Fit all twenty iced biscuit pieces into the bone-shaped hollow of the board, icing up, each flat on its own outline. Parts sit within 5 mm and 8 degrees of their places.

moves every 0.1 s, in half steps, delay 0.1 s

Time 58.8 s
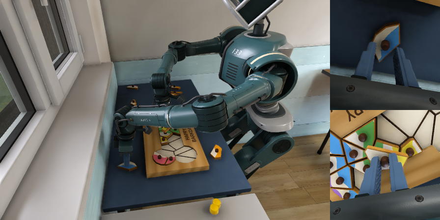C533 R501644438511599497478499403014e514583512 L457655399489599500513501401028e528579367

R524522482499546498500
R512514490500522500500
R505504496
R500500500500502500500
hold
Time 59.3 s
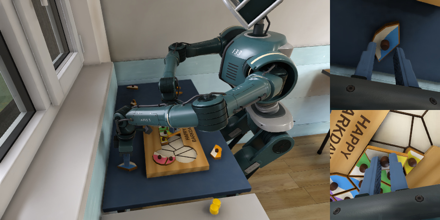C533 R507648433509599493445499416014e514584511 L457655399489599500513501401028e528579367

hold
R500514500 L500510500
R500528500502498501500 L500520500
R500534500 L500522500
R500530500500500500500 L500518500501498502483
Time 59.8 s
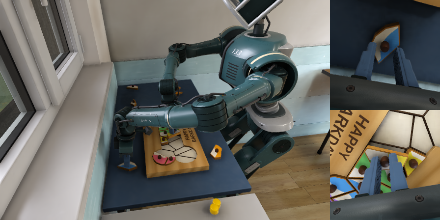C533 R506650433509599493445500417014e514586511 L457657399489599499513501401028e528580367

R500522500 L500510500
R500514500500500500510 L500506500500500500500
R500506500500500500508
R500504500
hold
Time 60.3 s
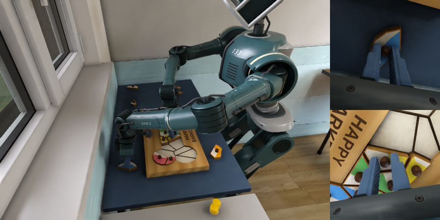C533 R507656433510599494445500417022e515589510 L457659399488599500513501401014e528581367

hold
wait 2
R498478501 L500468500
R497456505500500500506 L501436502500502500500e505464494
R490450522501498502500 L503424510500514500500
R482466543 L508440520500530500500
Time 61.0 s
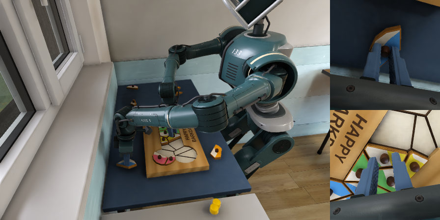C533 R506651434509599494445500417023e514586511 L457653399488599500513501401014e529578366

R463484578503496503500 L515458535500552500500
R451494607504496505500 L521468548500570500500
R444500621504496507500 L524484553500580500500
R443502624504494507500 L522494554500582500500e495498506
R441500624504494507500 L525502555499582498500e491500511
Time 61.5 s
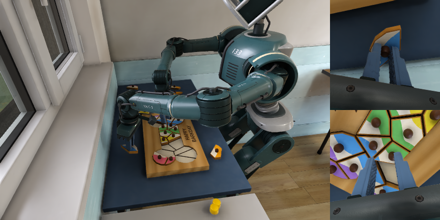C533 R496647455505600496447499415028e511582530 L462643408489599505464500407014e530574365

R441500624504496507500 L525500557500584500500e488500514
R442500626506496507500 L525502557500586500500e489502514
R443500624506494507500 L523500556500584500500
R442500626504494507500 L525500555500584500500
R442500626504494507500 L525498555500584500500
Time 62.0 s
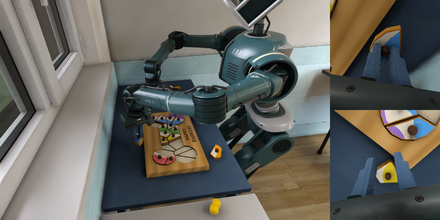C533 R481647487499600500452499412028e515580554 L468643423495599510410500456014e527574369

R442500626504496507500 L525500555500584500500
R443500624504496507500 L525500555500584500500e478502532
R442500626505496509500 L525502555500584500500e479498534
R443500622505494509500 L525498555500582500500e481498533
R441498624504494507500 L525500555500584500500e477502540
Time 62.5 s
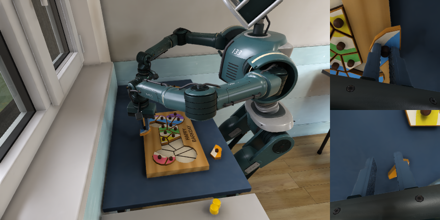C533 R466647520492600503456499410028e523579571 L475643437503599511404499530014e522575376

R441500624502496508500 L524500553500584500500
R443500624502496508500 L522500554500584500500
R444502625505494509500 L525502555500584500500
R443514622505494509500 L525506555500584500500e481502548
R447530614502496508500 L523512549500578500500
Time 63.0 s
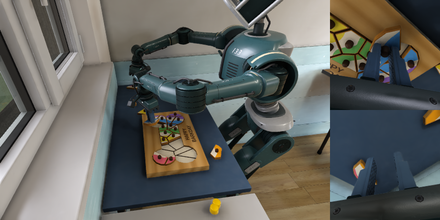C533 R450647552485599505460499408028e527581577 L481643451509599506451500587014e517577386

R458544588502496506500 L518516538500560500500
R472548559 L512520526500540500500
R487532525 L506514513500520500500
R496512507
hold
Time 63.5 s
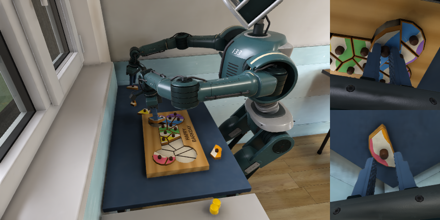C533 R441656572481598506462499407028e525587574 L485647460510599500496500600014e514579394

R499500498501500502500
hold
hold
R500510500 L500512500
R500522500502500499500 L500526500
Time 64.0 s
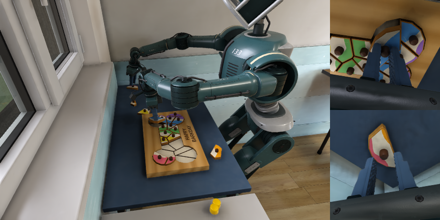C533 R441656572480598506463499407028e525588574 L485647460510600500496500600014e514579394

R500524500 L500534500
R500518500500500500483 L498528501
R501510502 L500522500
R500506500 L500514500500500500510
L500508500500500500508
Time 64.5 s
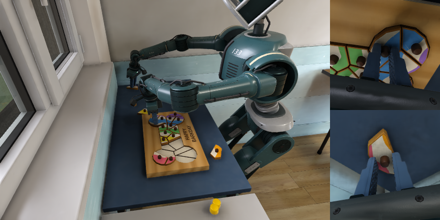C533 R441661572480598507463499407019e525590573 L485653460510599500496500600014e514582395

hold
L500502500
R500502500
hold
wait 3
R500468500 L500478500e501482496
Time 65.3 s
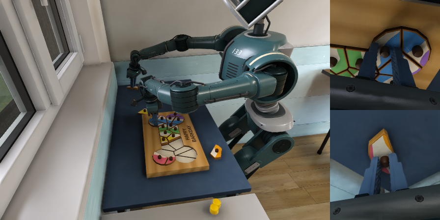C533 R441661572480598507463499407014e525590573 L485655460510600500496500600022e514583395

R501434498500498500500 L501458498500500500506e500472494
R506422479500486500500 L505452488
R516440456500468500500 L511466476
R526458421500442500500 L520482454501500502500
R537468393500422500500 L528492439
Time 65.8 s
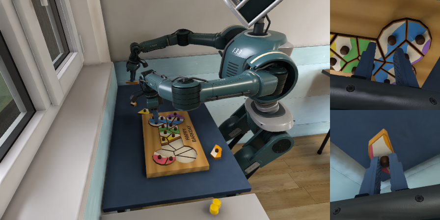C533 R443647566479598504477499403014e527583577 L487646457510600500496500600028e515578392

R546482375502410499500 L533500428501500502500
R547494373500406500500 L531502428499500502500e536490431
R545500372500406500500e495500489 L531502428499500504500e541488434
R545500372499406498500e484496480 L531500428
R546498374499406498500 L533500428501500502500
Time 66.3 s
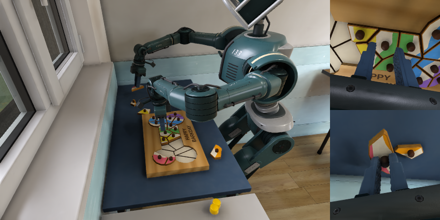C533 R456644531483598487562500421014e528581578 L496646437506600501496500600028e526576371

R546500374499406498500 L533498428499500502500
R546502374500408500500 L533500428499500502500
R545500372498406501500 L531498428499500502500
R546500374500406500500 L533492428501500502500
R544500376500408500500 L531486430501500502500
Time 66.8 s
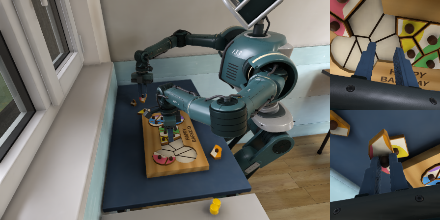C533 R467644501497598479599500486014e522582569 L503646420504600501495500600028e538576357

R546500374500406500500 L531484428499500504500
R546500375498408499500 L533486428
R546500375498408499500 L533484429499500502500
R542498381498414501500 L530484433501500502500
R533500409501432502500 L522488449501500502500
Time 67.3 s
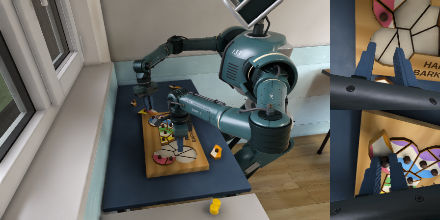C533 R479644469514598483577500563014e513584545 L511641401500600500496500600028e557577345

R521504439500454500500 L515494466
R508504472500478500500 L507496483
hold
hold
R501500502
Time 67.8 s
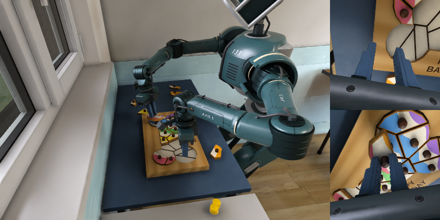C533 R483644458517598488556501583014e512585530 L514640395500600501496499600028e567578341

hold
R500500500
hold
B497503504
B492510512
B487518521
